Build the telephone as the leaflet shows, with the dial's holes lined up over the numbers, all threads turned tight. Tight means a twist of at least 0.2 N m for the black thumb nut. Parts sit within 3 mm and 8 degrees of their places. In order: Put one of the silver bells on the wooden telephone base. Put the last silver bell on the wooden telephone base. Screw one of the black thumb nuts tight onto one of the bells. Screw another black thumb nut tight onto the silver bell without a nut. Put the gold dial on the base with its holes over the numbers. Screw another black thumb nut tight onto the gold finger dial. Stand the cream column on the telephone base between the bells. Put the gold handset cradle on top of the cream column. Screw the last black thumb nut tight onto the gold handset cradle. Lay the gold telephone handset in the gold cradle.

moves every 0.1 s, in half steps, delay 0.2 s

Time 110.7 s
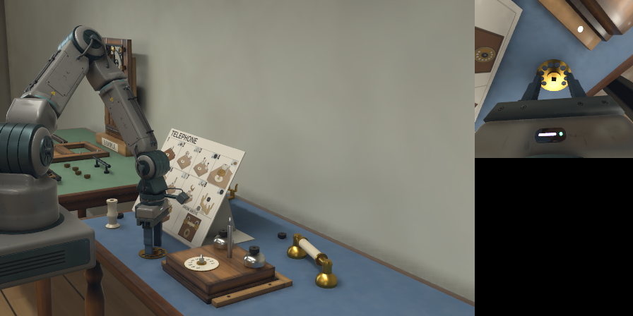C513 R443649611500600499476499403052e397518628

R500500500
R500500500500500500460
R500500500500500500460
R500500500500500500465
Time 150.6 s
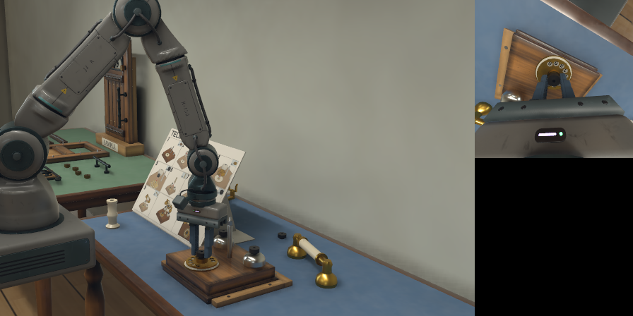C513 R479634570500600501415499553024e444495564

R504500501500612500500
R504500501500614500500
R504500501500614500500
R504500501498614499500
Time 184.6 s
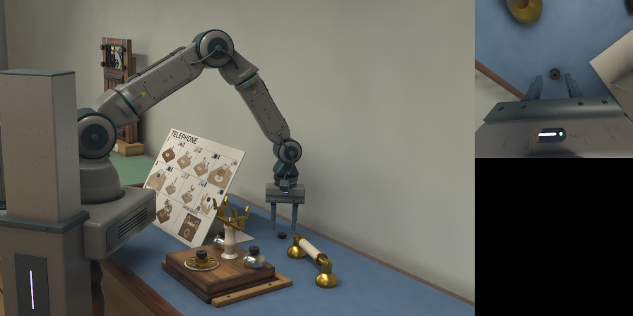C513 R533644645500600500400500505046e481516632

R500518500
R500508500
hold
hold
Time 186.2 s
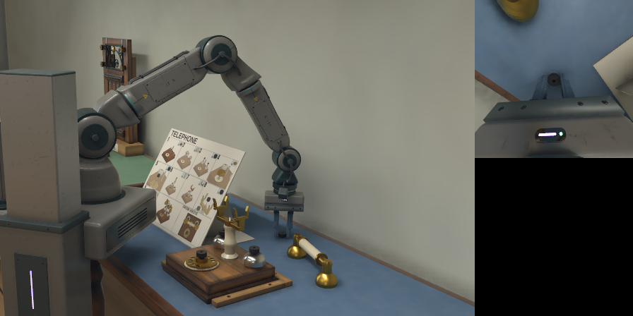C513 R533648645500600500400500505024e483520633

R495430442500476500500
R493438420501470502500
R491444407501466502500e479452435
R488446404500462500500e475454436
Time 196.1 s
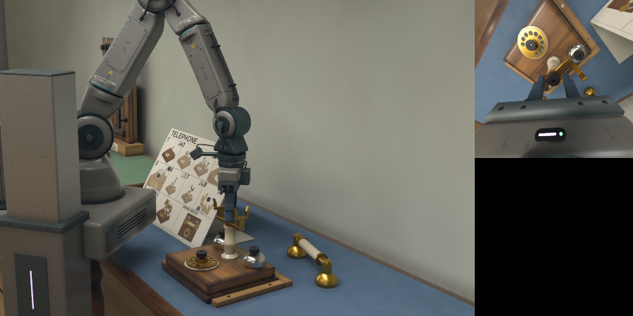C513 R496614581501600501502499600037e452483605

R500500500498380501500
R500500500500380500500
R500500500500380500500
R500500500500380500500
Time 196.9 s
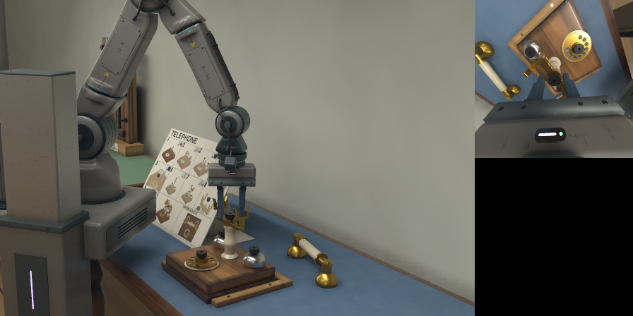C513 R496614581501600499401500484037e449482593

R500500500500380500500
R497500499500386500500
R498500501500410500500e492504460
R500500500500438500476
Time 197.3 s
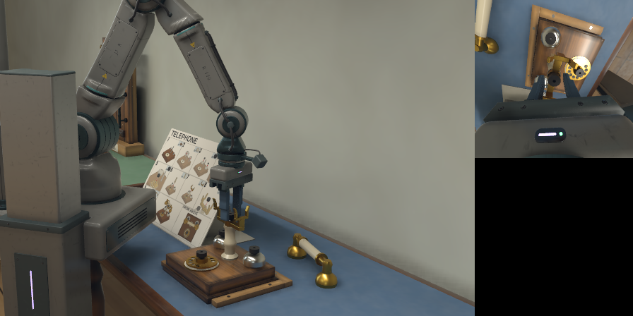C513 R496614581501600499449500414037e448482587

R502500499500468500500e495504473
hold
hold
R500500500500506500500
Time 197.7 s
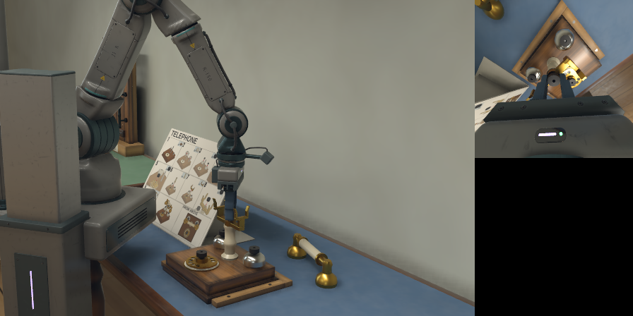C513 R496614581501600499486499401024e446482580

R500500500500530500500e499500498
R500500500500558500500
R500500500500588500500
R500500500500610500500
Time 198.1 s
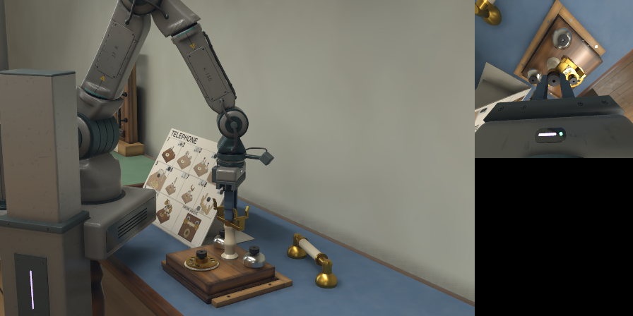C513 R496614581501600499472499404023e446482579

R500500500500618500500
R501500502500620500500
R501500502500620500500
R501500502500620500500
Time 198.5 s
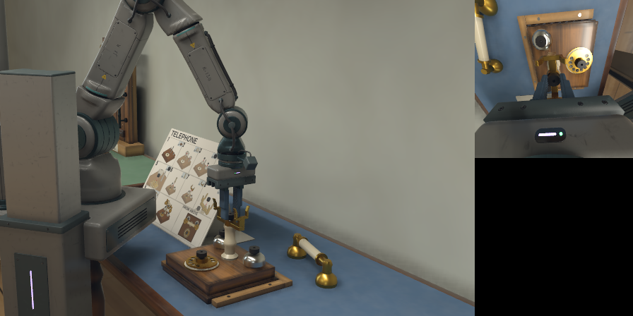C513 R496614581500600499412500452023e447482584

R501500502500620500500
R501500502500620500500
R501500502499620498500
R503500501499620498500
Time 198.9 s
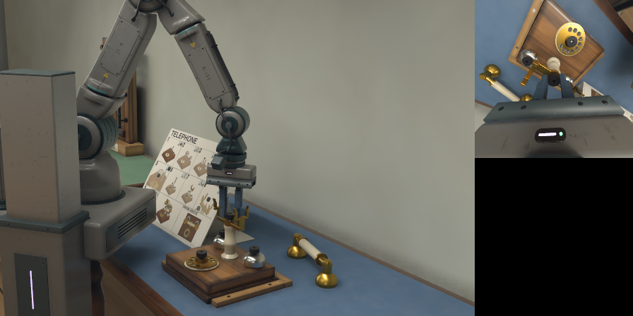C513 R496614581500600500407500537023e449482590

R503500501502620499500
R503500501502620499500
R503500501500620500500
R503500501500620500500
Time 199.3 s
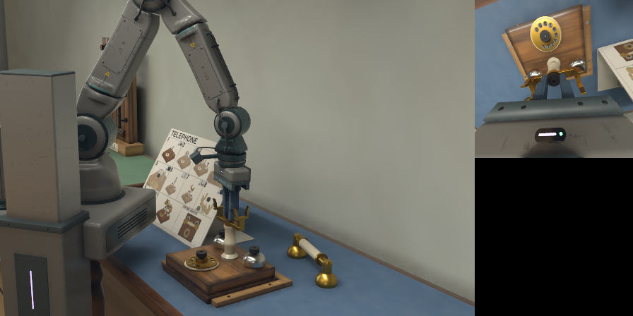C513 R496614581500600501469499595023e450482596

R503500501500620500500
R503500501500620500500
R503500501500620500500
R502500499500620500500
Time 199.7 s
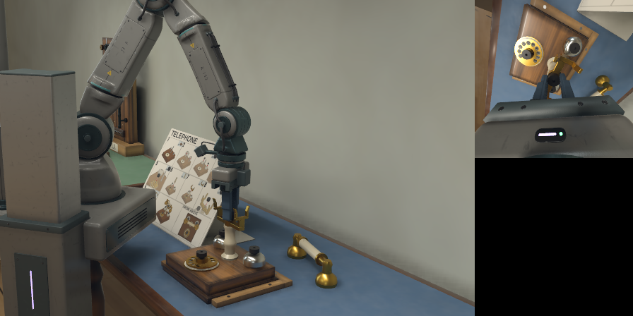C513 R495614581500600501553499585023e451483603

R502500499499620498500
R502500499500620500500e506508534
R502500499500620500500
R502500499500620500500
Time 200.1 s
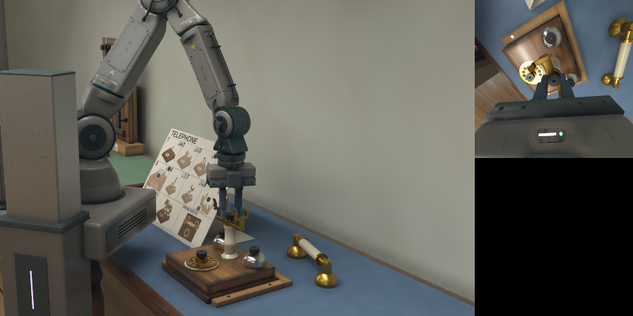C513 R496614581501600500599499513023e453484610

R502500499500620500500
R502498499500620500500
R502498499498620501500
R502498499498620501500
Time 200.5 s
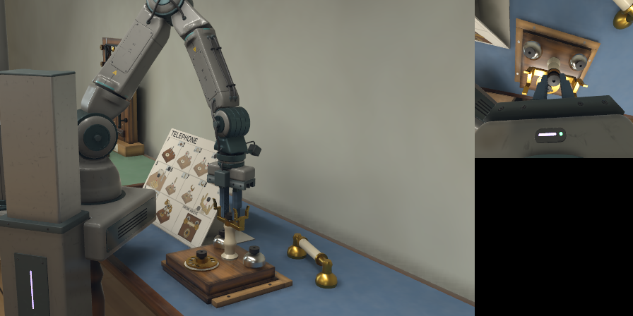C513 R496614581501600500573500432023e455487618

R500498500500620500500
R500498500500620500500
R500498500500620500500e520542563
R500498500500614500500
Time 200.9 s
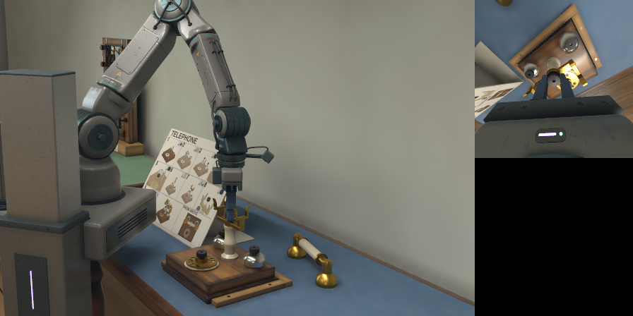C513 R495614581500600500495500400023e458493630

R500498500498590501500
R500498500498562501500
R500498500500532500500
hold
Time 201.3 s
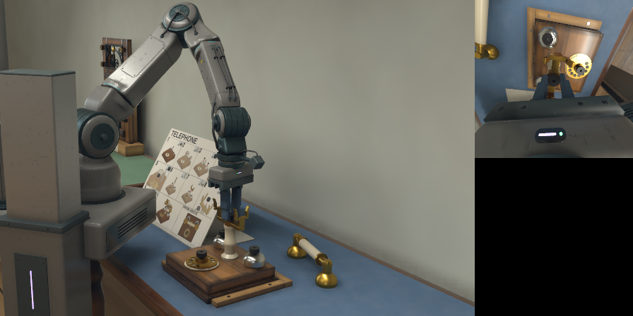C513 R495614581500600500429500429023e462501641

hold
R500498500500500500514
hold
hold
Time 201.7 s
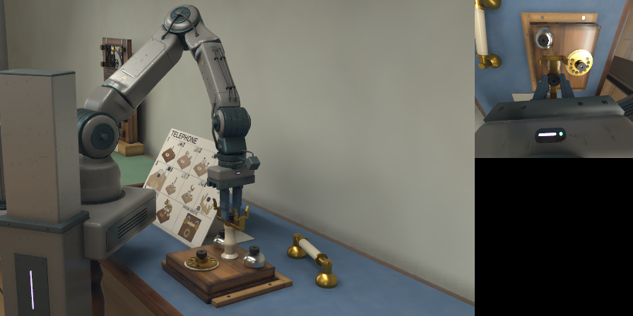C513 R495614581500600500423500436023e463502642

hold
R500500500500494500500
R500500500498470501500
R500500500498442501500
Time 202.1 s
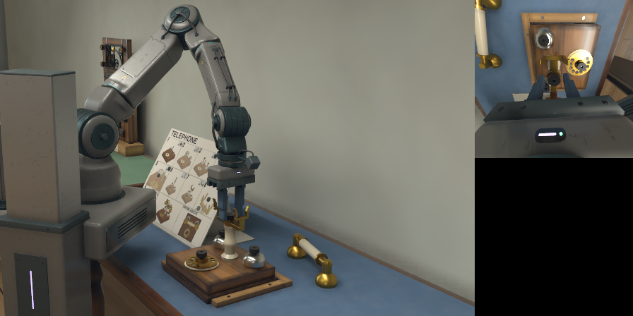C513 R495614581500600500423500436037e462502642

R500500500500412500500
R499500498500392500500
R499500498500382500500
R498500501500380500500
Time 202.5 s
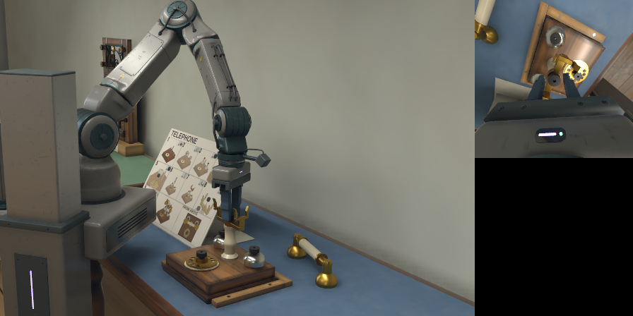C513 R496614581500600499462499407037e461498638

R500500500500380500500
R500500500500380500500
R500498500500380500500
R500498500500380500500
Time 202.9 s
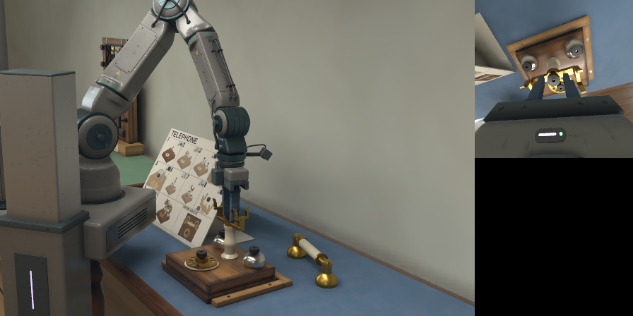C513 R496614581501600499547499412037e457491627

R500500500500380500500
R500500500500380500500
R500500500500382500500
R500500500500382500500
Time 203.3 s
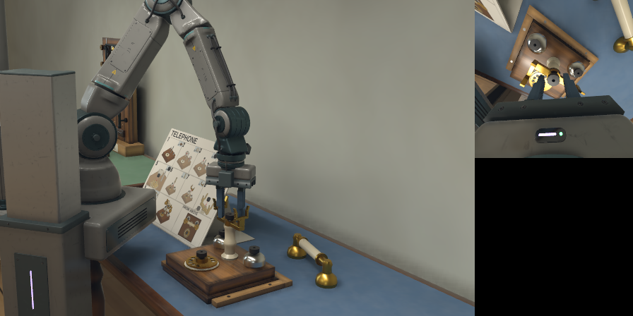C513 R496614581502600500598499480037e454486616

R500500500500380500500
R500498500498380501500
R500500500498380501500
R499500503500380500500
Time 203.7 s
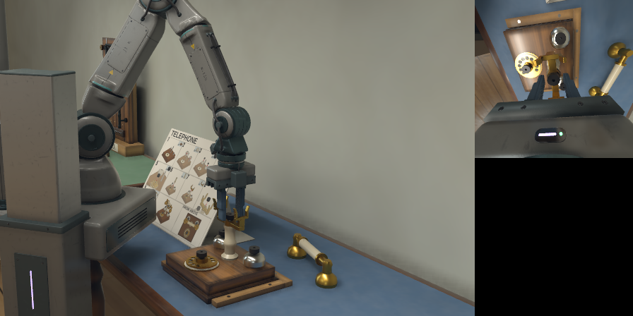C513 R496614581501600501578499562037e452484607

R500500500501380502500
R499500498500380500500
R500500500500382500500
R498500501500382500500
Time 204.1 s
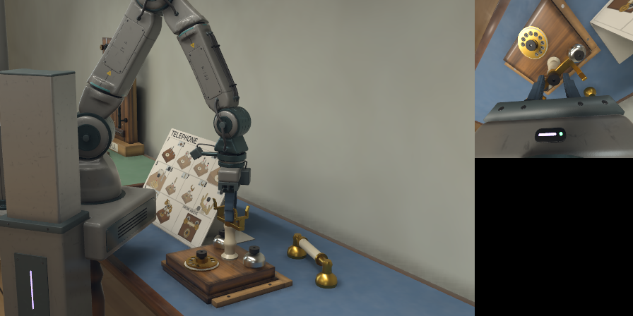C513 R496614581500600500502500600037e451482601

R500498500500380500500
R500500500500380500500
R500500500500380500500
R500500500500380500500
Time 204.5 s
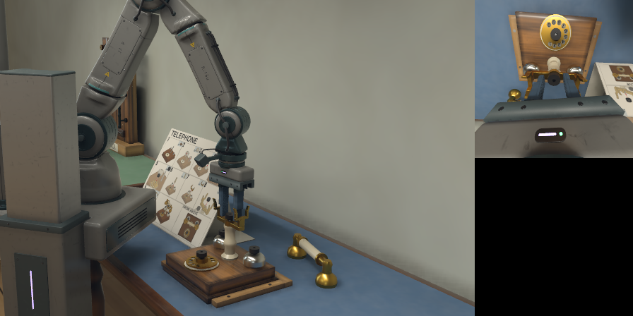C513 R496614581500600500424500565037e449482594

R500500500500380500500
R500500500500382500500
R500500500500380500500
R500500500500380500500
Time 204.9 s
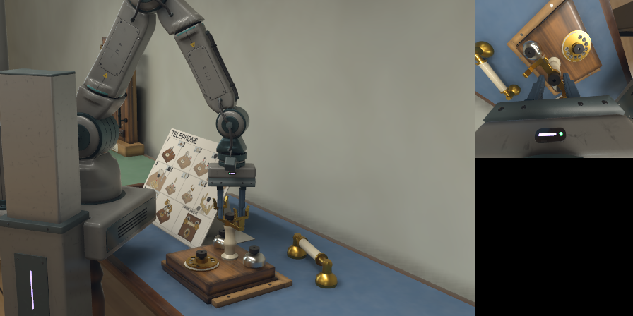C513 R496614581500600500401500484037e448482589

R500500500500380500500
R500500500500386500500
R500500500500410500500
R500500500500438500476e493504469
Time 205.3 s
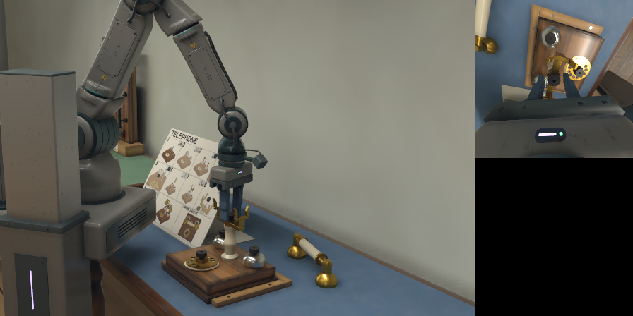C513 R496614581501600499449500414037e447482583

R500500500502468499500
R500500500502490499500
hold
R500500500500506500500
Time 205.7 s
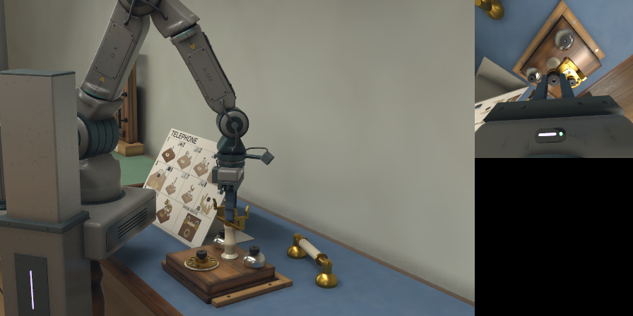C513 R496614581501600499486500401023e446483577

R500500500500530500500
R500500500500560500500
R500500500500588500500
R500500500500608500500
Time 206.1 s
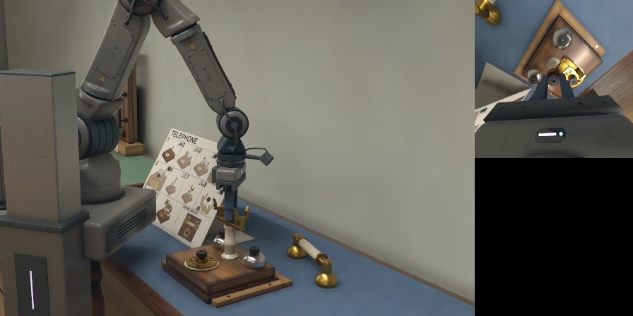C513 R496614581501600499472500404023e446483578

R500500500500618500500
R500500500500620500500
R500500500500620500500
R501500502500620500500
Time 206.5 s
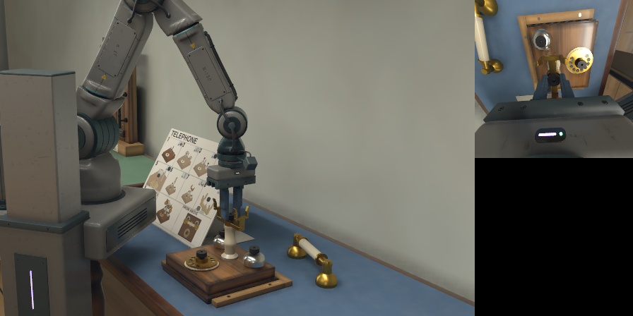C513 R496614581501600500412500452023e447482583

R501500502500620500500
R501500502500620500500
R501500502500620500500
R501500502500620500500
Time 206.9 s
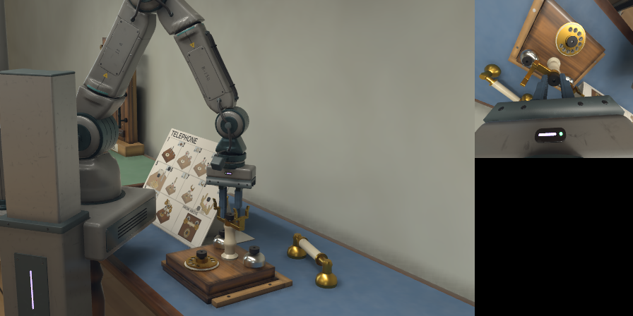C513 R496614581500600500407500537023e448482590

R503500501500620500500
R503500501500620500500
R503500501500620500500
R503500501500620500500
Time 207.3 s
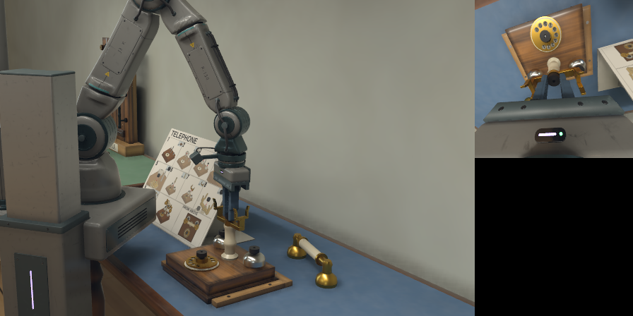C513 R495614581500600500469500595023e450482596

R503500501500618500500
R503500501500618500500
R502500499500620500500
R502500499500620500500
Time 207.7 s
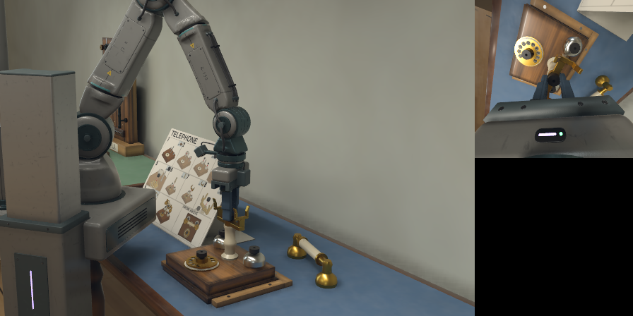C513 R495614581501600501553499585023e451483602

R502500499500620500500e507506531
R502500499500620500500
R502500499500620500500
R502500499500620500500
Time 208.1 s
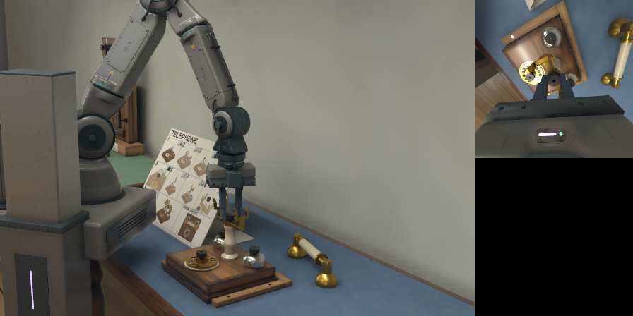C513 R496614581501600501599499513023e453484609

R501500497500620500500
R501500497500620500500
R501500497500620500500
R499500498500620500500
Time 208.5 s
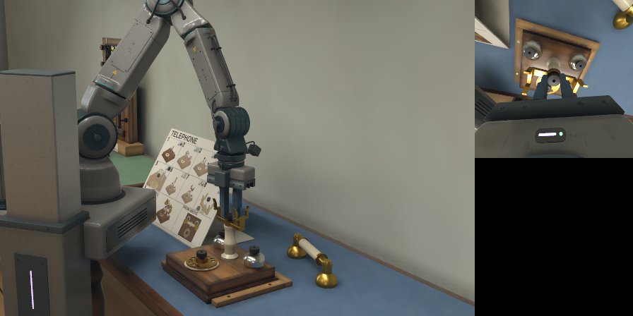C513 R496614581501600500574499432023e455487618

R499500498500620500500
R499500498500620500500
R499500498500620500500
R500500500500616500500
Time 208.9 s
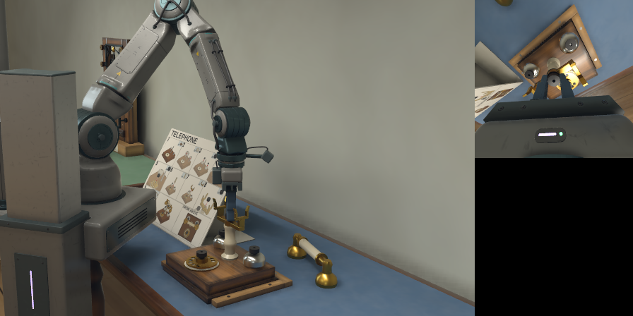C513 R496614581501600499495500400023e458492629

R500500500500592500500
R500500500500562500500
R500500500500530500500
R500500500500510500500
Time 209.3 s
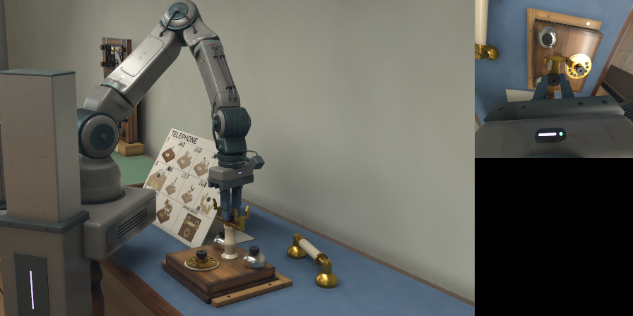C513 R495615581500600499429500430023e461500639

hold
hold
R500500500500500500514
hold
hold
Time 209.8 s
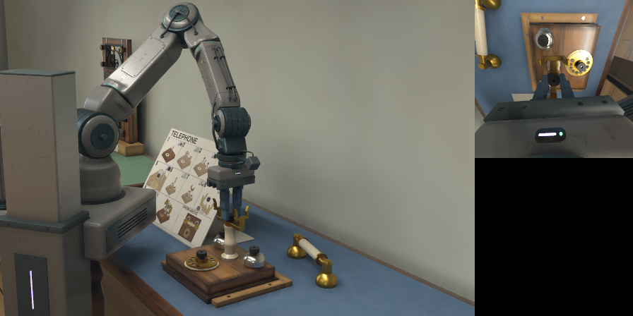C513 R495615581500600499423500436023e462501641

hold
R500500500500484500500
R500500500500456500500
R500498500500426500500
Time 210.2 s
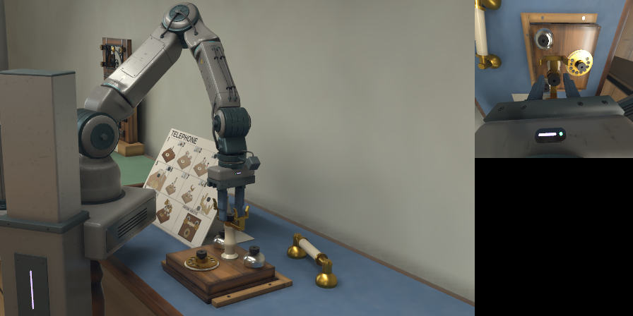C513 R495615581500600499423500436037e462501641

R500498500500400500500
R500500500500386500500
R500500500500380500500
R500500500500380500500e483466440
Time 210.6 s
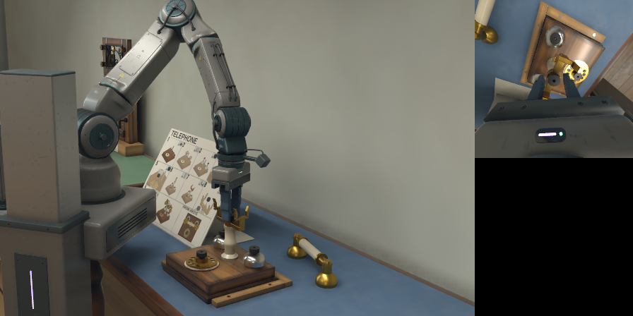C513 R496614581500600499462500407037e460496635

R500498500500380500500
R500498500500380500500
R500500500500380500500
R500500500500380500500
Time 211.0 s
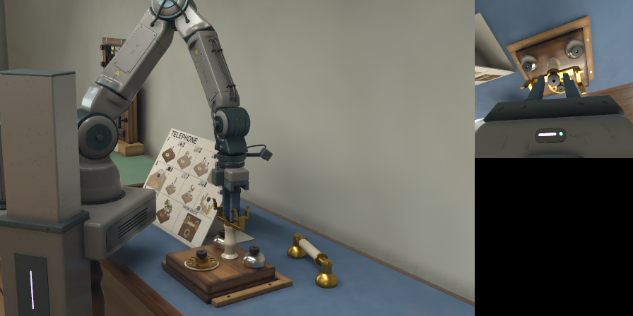C513 R496614581501600500547499412037e456489623

R500500500500380500500
R500500500500380500500
R500500500500380500500
R500498500500380500500
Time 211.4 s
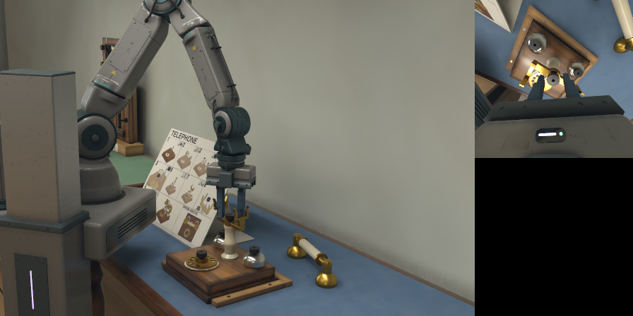C513 R496614581501600500598499480037e454485613

R500498500500382500500
R498500501500382500500
R498500501500380500500
R500500500500380500500
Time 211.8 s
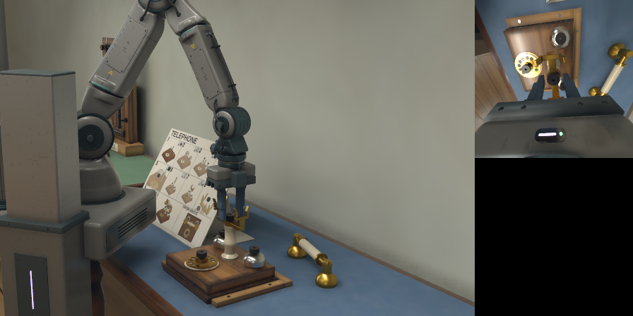C513 R496614581501600501578499563037e452483605

R500500500500380500500
R500500500500380500500
R500500500500380500500
R500500500500380500500
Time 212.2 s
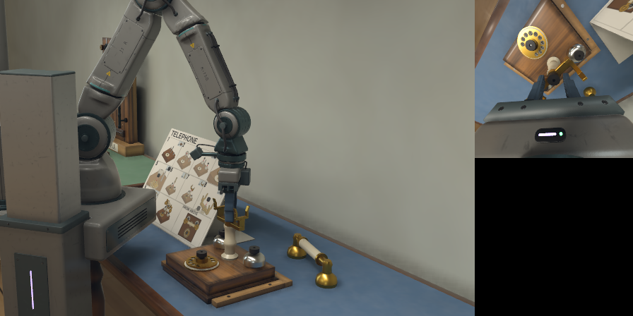C513 R496614581501600501501499600037e450482598

R500500500500380500500
R500500500500380500500
R500500500499380498500
R500500500499382498500
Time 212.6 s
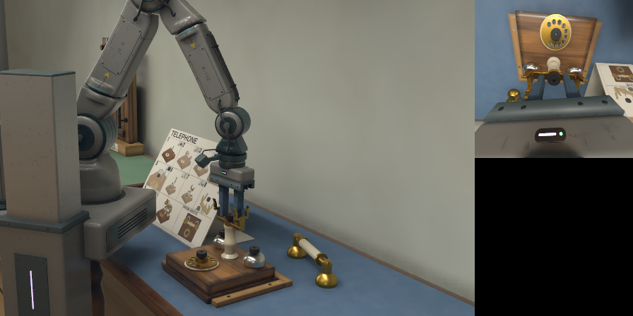C513 R496614581500600500424500565037e449482592

R500500500500382500500
R499500498500380500500
R499500498500380500500
R498500501500380500500
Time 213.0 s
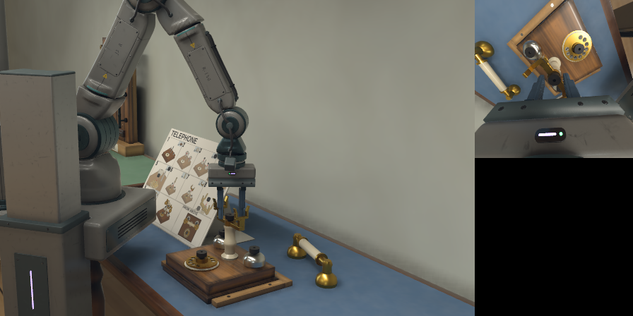C513 R496614581501600500401501483037e448482587

R501500502500380500500
R500500500500396500500
R500500500500424500500e493504465
R500500500500454500476
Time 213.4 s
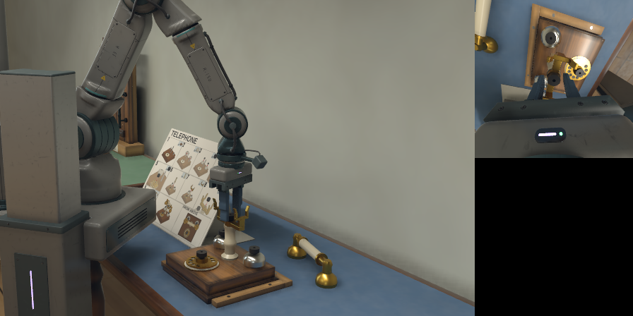C513 R496614581501600499450500413037e447482581

R500500500500480500500
hold
hold
R500500500500516500500
